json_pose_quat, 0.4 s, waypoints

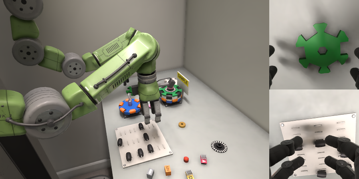R 425 -66 101, 1 0 -100, -10 -100 0, 33, tips 18 -25 147, 18 25 147, -18 24 146, -18 -24 146. L 464 285 48, 0 -1 -100, -81 58 0, 122, tips 18 69 147, 18 -69 147, -18 -69 147, -18 69 147. Base. Camera 292 -543 513, 15 85 -51, 97 -24 -10
{"right": {"position": [0.425, -0.066, 0.101], "rotation": [0.000, -0.999, 0.050, -0.004], "gripper": 0.033, "thumb": [0.018, -0.025, 0.147], "index": [0.018, 0.025, 0.147], "middle": [-0.018, 0.024, 0.146], "ring": [-0.018, -0.024, 0.146]}, "left": {"position": [0.464, 0.285, 0.048], "rotation": [0.001, 0.458, -0.889, 0.003], "gripper": 0.122, "thumb": [0.018, 0.069, 0.147], "index": [0.018, -0.069, 0.147], "middle": [-0.018, -0.069, 0.147], "ring": [-0.018, 0.069, 0.147]}, "base": [0.000, 0.000, 0.000]}

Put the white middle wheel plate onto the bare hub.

{"right": {"position": [0.429, -0.067, 0.099], "rotation": [0.000, -0.999, 0.049, -0.002]}, "left": {"position": [0.468, 0.284, 0.046], "rotation": [0.002, 0.458, -0.889, 0.003], "ring": [-0.018, 0.070, 0.147]}, "base": [-0.001, 0.001, 0.000]}
